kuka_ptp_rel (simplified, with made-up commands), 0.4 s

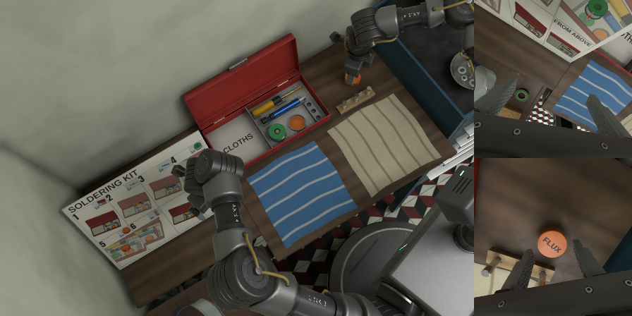R joints 113 36 -121 93 -72 18 -52, 561 -325 50, 0 0 -100, 29 -96 0, 60. L joints 135 23 -131 85 -74 42 142, 567 280 225, 0 0 -100, 0 -100 0, 110. Torso joints 655. Base. Camera 205 370 1428, 31 -16 -94, -74 -66 -13

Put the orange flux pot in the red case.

R: PTP_REL {A1 -1.73, A2 -0.36, A3 -1.66, A4 0.09, A5 2.84, A6 -1.47, A7 0.72}
L: PTP_REL {A1 0.08, A2 0.11, A3 0.05, A4 0.16, A5 -0.01, A6 -0.05, A7 0.07}
